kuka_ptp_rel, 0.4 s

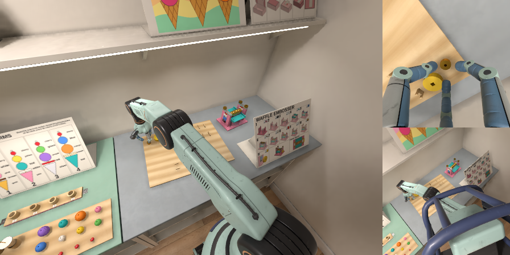R joints -17 70 40 -1 66 0, 667 200 63, 0 0 -100, 96 29 0, 37, tips 0 -26 147, 23 13 147, -23 13 147. Torso joints 322. Base. Camera 41 178 754, 63 -28 -72, -40 -91 0

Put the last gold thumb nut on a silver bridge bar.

PTP_REL {A1 0.34, A2 1.88, A3 -0.75, A4 0.01, A5 -1.14, A6 -0.32}
GRIP(37.6)
